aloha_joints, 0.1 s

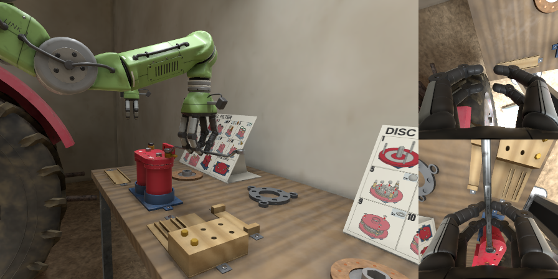R joints -3 -1 48 63 125 142 -66, 528 -171 991, 1 1 -100, -97 -24 -1, 6, tips 19 -11 146, 18 11 145, -18 11 146, -18 -10 146. L joints 30 17 48 44 53 -138 99, 529 458 1032, -1 0 -100, -24 -97 0, 15, tips 19 15 131, 18 -16 131, -18 -15 131, -18 16 131. Torso joints 841. Base. Camera 195 -734 1109, 54 83 -14, 84 -54 2
[0.528, 0.291, 0.832, 0.761, 0.922, -2.415, 1.725, 0.12, 0.019, 0.015, 0.131, 0.018, -0.016, 0.131, -0.018, -0.015, 0.131, -0.018, 0.016, 0.131, -0.055, -0.023, 0.846, 1.105, 2.184, 2.472, -1.149, 0.04, 0.019, -0.011, 0.146, 0.018, 0.011, 0.145, -0.018, 0.011, 0.146, -0.018, -0.010, 0.146, 0.841, 0.000, 0.000, 0.000]

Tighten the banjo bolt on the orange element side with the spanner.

[0.529, 0.288, 0.833, 0.763, 0.923, -2.415, 1.724, 0.12, 0.019, 0.016, 0.131, 0.018, -0.016, 0.131, -0.018, -0.015, 0.131, -0.018, 0.016, 0.131, -0.052, -0.108, 0.874, 1.184, 2.142, 2.528, -1.028, 0.00, 0.018, 0.016, 0.130, 0.018, -0.027, 0.118, -0.018, -0.028, 0.119, -0.018, 0.028, 0.120, 0.841, 0.000, 0.000, 0.000]
